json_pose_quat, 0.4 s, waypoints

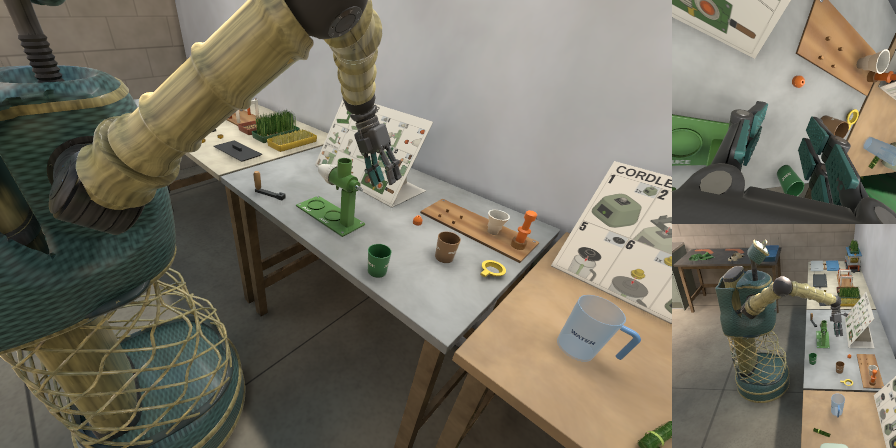R 742 -266 153, 20 -39 -90, 18 -89 43, 52. Base. Camera 116 -908 586, 48 67 -56, 83 -56 3
{"arm": {"position": [0.742, -0.266, 0.153], "rotation": [0.211, 0.968, 0.109, 0.079], "gripper": 0.052}, "base": [0.000, 0.000, 0.000]}

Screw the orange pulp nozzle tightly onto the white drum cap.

{"arm": {"position": [0.775, -0.325, 0.113], "rotation": [0.084, 0.964, 0.252, 0.028]}}
